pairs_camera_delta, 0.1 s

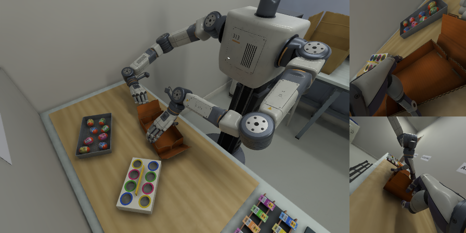R -157 -54 917, 28 93 23, 41 10 -91, 14, tips 15 26 124, 15 67 126, 7 43 74, -10 41 66, -21 39 60. L -60 79 821, 1 68 73, 84 -40 36, 96, tips 15 36 107, 21 -125 111, 4 -124 113, -12 -123 111, -29 -117 93. Base. Camera 688, 2 -70 -71

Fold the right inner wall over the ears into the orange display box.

R: position x=+16 y=+15 z=-26 rotation rx=-3.6 ry=+1.3 rz=-1.3 grip=-1 thumb thumb_x=+0 thumb_y=+0 thumb_z=+0 index index_x=+0 index_y=+0 index_z=+0 middle middle_x=+0 middle_y=+0 middle_z=+0 ring ring_x=+0 ring_y=+0 ring_z=+0 little little_x=+0 little_y=+0 little_z=+0 | L: position x=+0 y=+1 z=+1 rotation rx=-0.1 ry=+0.0 rz=+0.1 thumb thumb_x=-1 thumb_y=-3 thumb_z=+2 index index_x=+0 index_y=+2 index_z=+2 middle middle_x=+0 middle_y=-1 middle_z=+0 ring ring_x=+0 ring_y=+1 ring_z=+1 little little_x=-1 little_y=+0 little_z=+0
